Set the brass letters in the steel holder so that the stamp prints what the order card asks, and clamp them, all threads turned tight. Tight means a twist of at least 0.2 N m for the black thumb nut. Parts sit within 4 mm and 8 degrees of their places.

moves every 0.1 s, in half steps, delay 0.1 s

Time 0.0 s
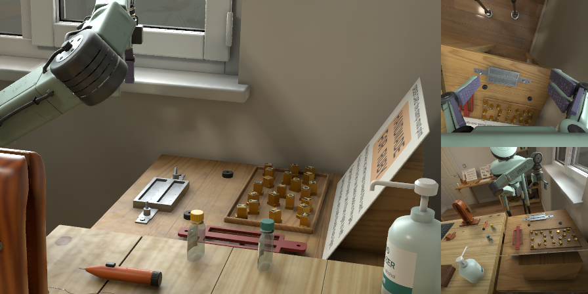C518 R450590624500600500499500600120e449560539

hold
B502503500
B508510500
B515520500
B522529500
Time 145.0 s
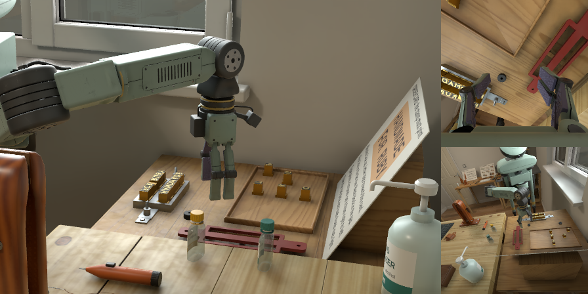C518 R502623576500600501525501403091e431570522

R562516401497566499500e510526494
R549524424497550499500
R531526452497532499500
R515522479499514498500
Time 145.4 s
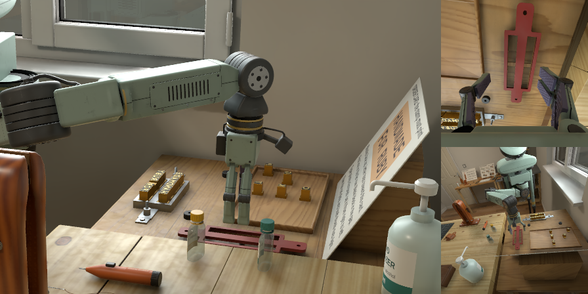C518 R514627557499600500482500402091e432575521

R503516498
R501512502499500498500
R501508502
R501504502
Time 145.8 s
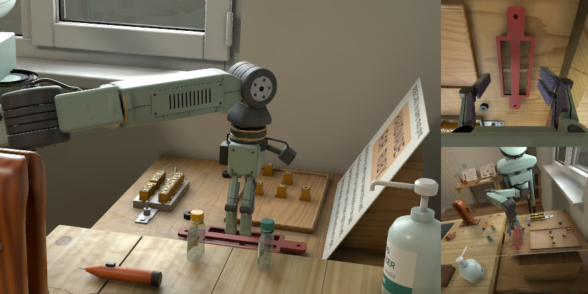C518 R515630556500600500479500402091e432577520

hold
hold
R497512499
R493522497
R495528496
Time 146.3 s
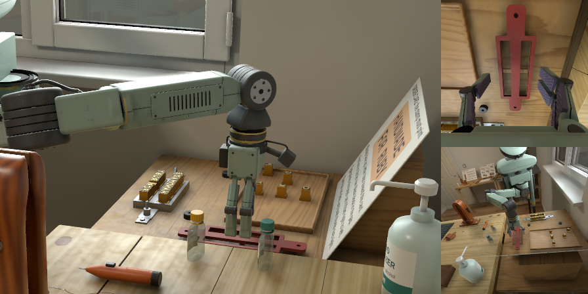C518 R515632556500600500479500402091e432577520

R499528498
R500524500
R500516500500500500478
R500508500
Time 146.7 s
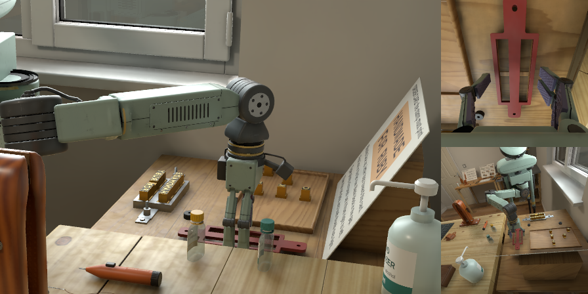C518 R514637555500600500479500402091e431580519

hold
hold
hold
hold
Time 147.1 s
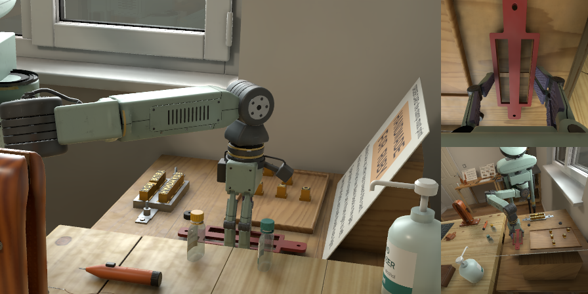C518 R514638555500600500479500402076e431580519

hold
hold
R500496500500500500490
R500482500
R500464500
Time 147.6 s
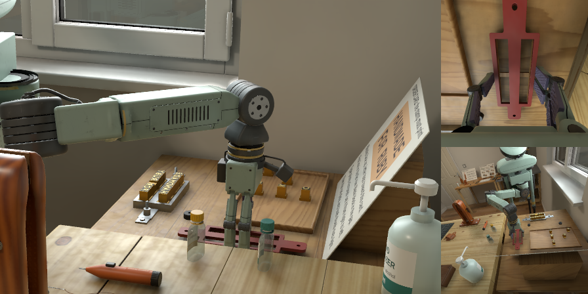C518 R514637555500600500479500402076e431580519

R500446500
R498440504500498500500
R486454519500486500500
R473472536500470500500
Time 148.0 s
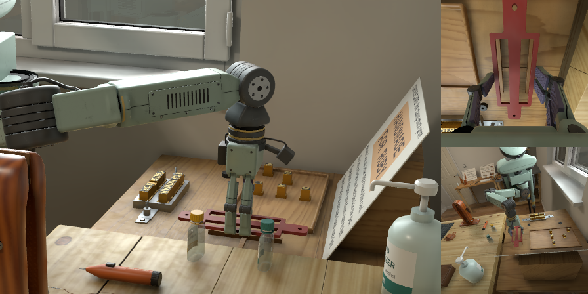C518 R514628556500600500479500402076e431576520

R456484561500450500500
R442490580498436501500
R435494587499430503500
R433496588501426502500
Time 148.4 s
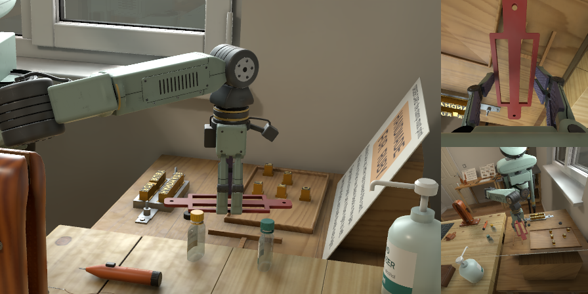C518 R506624567501600499511499401076e429574520

R436498589501426502500
R437500588501428502500
R437500588501430502500
R435502587501428502500
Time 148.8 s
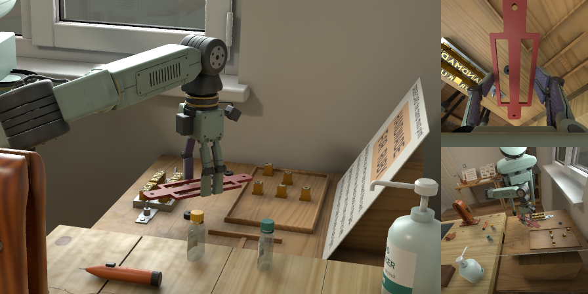C518 R492623585501600499560499420076e431576520

R435504587501428502500
R436508586501430502500
R448512571501442502500
R462516553501458502500
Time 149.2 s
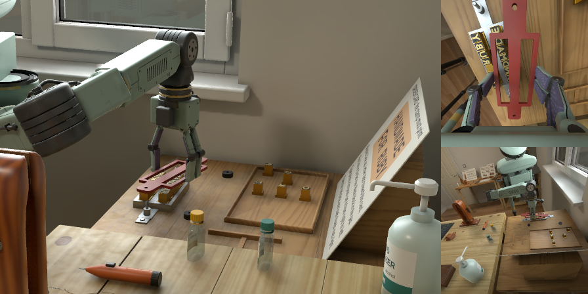C518 R479624603501600499591499459076e439578524

R481518529501478502500
R495520510
R500514500
hold
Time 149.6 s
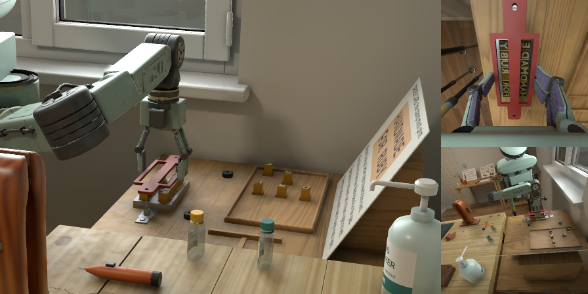C518 R474628610500600499598500479076e444580526

hold
hold
R500504500
R500508500
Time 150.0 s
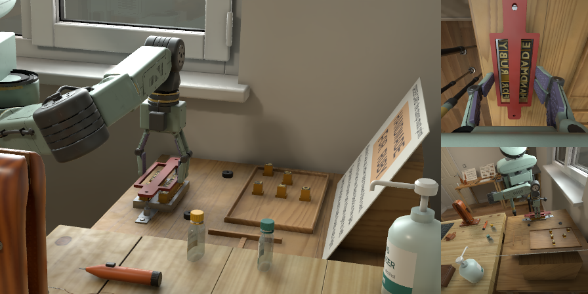C518 R474629610500600500598500478076e444581526

R501512502502498499500
R501512502
R500512500
R500514500
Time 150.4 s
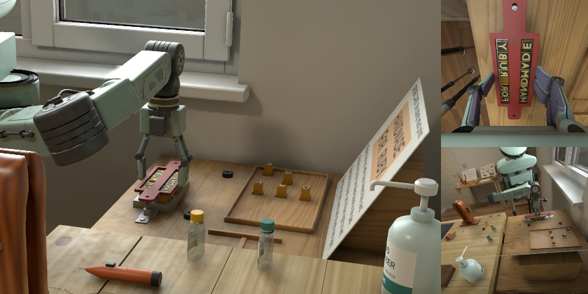C518 R474631610500600500598500479076e444582525

R500516500
R500516500
R500514500
R500512500
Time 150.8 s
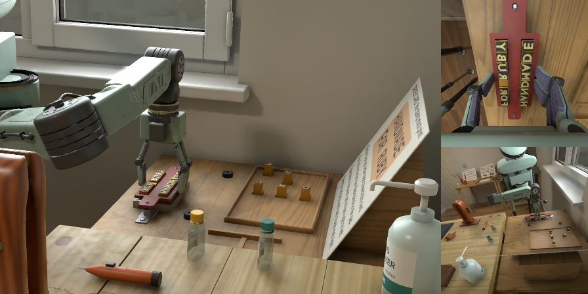C518 R474635610500600500598500479076e445583525

hold
hold
hold
R500500500500500500510
R500500500500500500508
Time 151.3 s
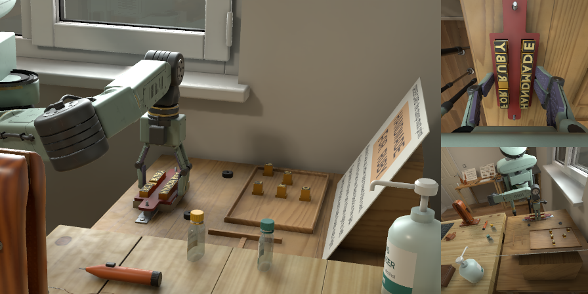C518 R474636610500600500598500479076e445584525

hold
hold
hold
hold
R500494500
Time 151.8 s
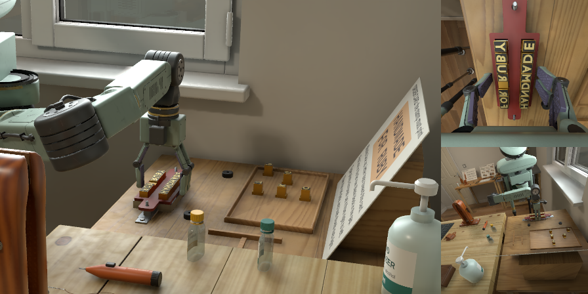C518 R474636610500600500598500479084e445584525

R500482500
R500468500
R500458500
R508458509498490501460
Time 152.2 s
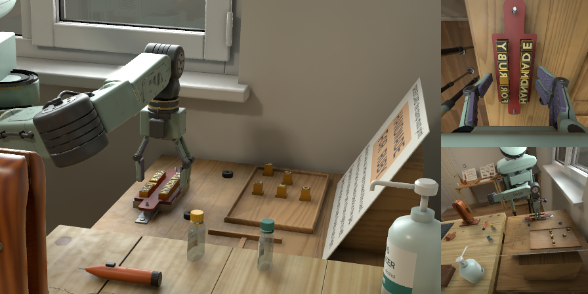C518 R474631610501600500598500479084e444583525

R526464526498470501460
R547474548500444500460
R570486569500420500460e578496566
R579494580500406500462e581494579
